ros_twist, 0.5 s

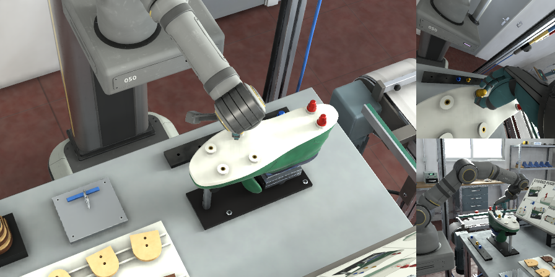R 466 60 199, 1 0 -100, -75 66 0, 22, tips 12 22 105, 20 57 106, 6 57 105. Base. Camera 1105 -370 1223, -51 29 -81, 44 90 5

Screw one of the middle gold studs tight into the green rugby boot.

twist: {linear: {x: 0.000, y: 0.000, z: 0.000}, angular: {x: 0.00, y: 0.00, z: 0.00}}
gripper: {position: 0.011}
thumb: {thumb_x: 0.000, thumb_y: 0.011, thumb_z: 0.000}
index: {index_x: 0.001, index_y: -0.013, index_z: 0.000}
middle: {middle_x: 0.000, middle_y: -0.012, middle_z: 0.000}
cmd_vel: {linear: {x: 0.000, y: 0.000}, angular: {z: 0.000}}
